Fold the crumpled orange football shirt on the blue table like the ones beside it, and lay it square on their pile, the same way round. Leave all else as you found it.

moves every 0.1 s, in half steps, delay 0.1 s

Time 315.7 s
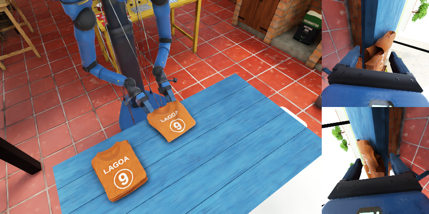C552 R470722410557541428475591532081e367689491 L502722429538541417517409463086e493692557

R508498487 L505500487
R505500494
L501498497
hold
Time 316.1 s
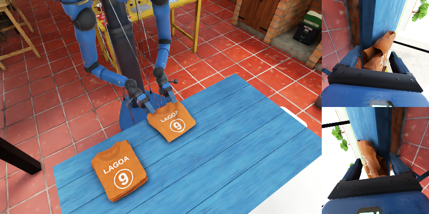C552 R472722408557541428475591532081e370690491 L503722427538541417517409462086e492692554

hold
R498494501500500500490 L500494500500500500491
R498490501501500502486 L498488501500500500486
R499488503 L499486503
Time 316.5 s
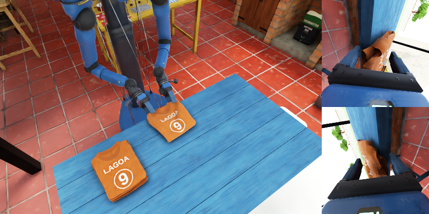C552 R471721408557541428475591532081e370690491 L503721427538541417517409463086e492692554

R501488502500500500482 L499488503500500500481
R500490500 L500488500
R500488500500500500497 L500488500498498501488
R498488501 L500490500
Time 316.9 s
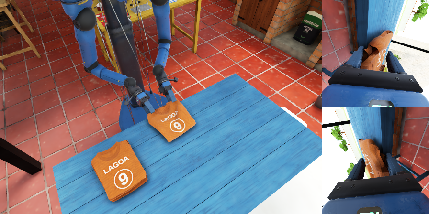C552 R471719409556541429475591533060e369690491 L503718427538541417517409463062e492692555

R500488500500500500497 L499490503500500500494
R500490500 L499490503
R500488500 L501492502
R500490500 L500494500
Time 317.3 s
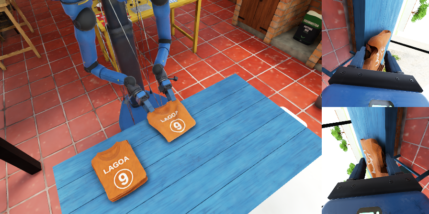C552 R471717409556541429475591533057e369690491 L503716427538541417517409463056e493692555

R500494500500500500497 L500496500
R501498497 L501498497
R502500496 L504498495500500500496
R504500492 L505500494
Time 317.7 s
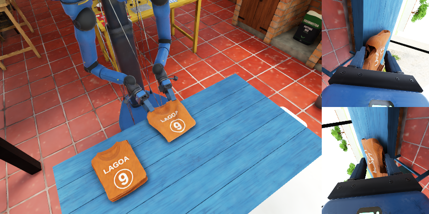C552 R472715408556541429475591533054e369690491 L503715427538541417517409463056e492692555

R506500491500500500493 L504500492500500500490
R504500492 L504500492
R504500495500500500494 L504500495500500500494
hold
